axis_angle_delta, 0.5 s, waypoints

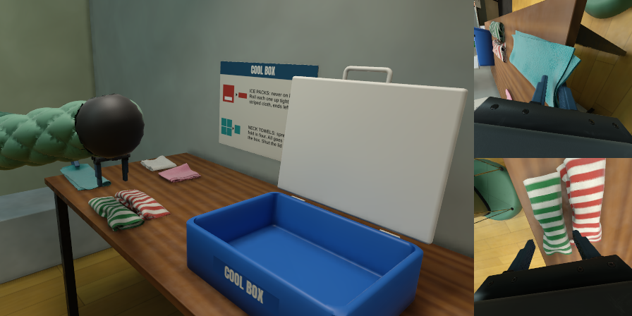R 517 -304 127, 1 0 -100, 99 -15 1, 75. L 657 238 22, -15 -75 -64, 13 63 -77, 22. Camera -76 -1317 525, 74 61 -27, 64 -77 3

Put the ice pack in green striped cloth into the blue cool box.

right position: 0.0 0.0 0.0
left position: 0.0 0.4 -0.1; rotation: -0.02 -1.00 -0.04 0.4; gripper: 0.0
